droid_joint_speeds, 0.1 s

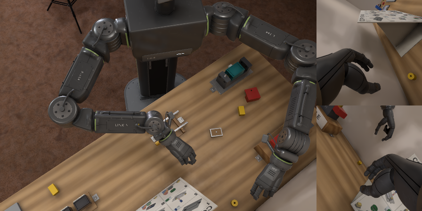R joints 83 39 -95 119 32 -47 55, 514 2 922, 32 15 -94, 65 68 33, 22, tips 13 22 105, 20 56 106, 5 57 105, -8 33 55, -18 33 50. L joints 99 48 -100 80 107 -35 -36, 673 204 999, 38 -1 -92, -53 82 -22, 37, tips 13 -15 105, 20 -64 106, 6 -64 106, -8 -34 55, -18 -32 50. Torso joints 664. Base. Camera 716 -143 1955, -38 7 -92, 18 98 0

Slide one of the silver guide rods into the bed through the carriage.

[0.00, -0.01, 0.00, 0.01, 0.00, -0.01, 0.01, 0.73, 0.000, 0.000, 0.000, 0.000, 0.000, 0.000, 0.000, 0.000, 0.000, 0.000, 0.000, 0.000, 0.000, 0.000, 0.000, 0.00, 0.01, 0.00, 0.01, 0.00, 0.00, 0.00, 0.54, 0.000, 0.000, 0.000, 0.000, 0.000, 0.000, 0.000, 0.000, 0.000, 0.000, 0.000, 0.000, 0.000, 0.000, 0.000, 0.000, 0.025, 0.034, -0.22]
